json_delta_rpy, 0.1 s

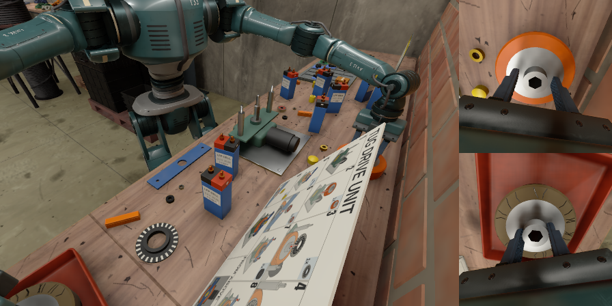R 548 -510 915, 0 0 -100, -80 -60 0, 39. L 635 325 913, 1 -1 -100, 98 19 0, 56. Base. Camera 789 -303 1315, -62 46 -64, 59 80 1

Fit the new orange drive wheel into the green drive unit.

{"right": {"position": {"x": 0.0, "y": 0.0, "z": -2.6}, "grip": 0.27}, "left": {"position": {"x": 0.1, "y": 0.1, "z": -1.0}, "grip": 0.14}}
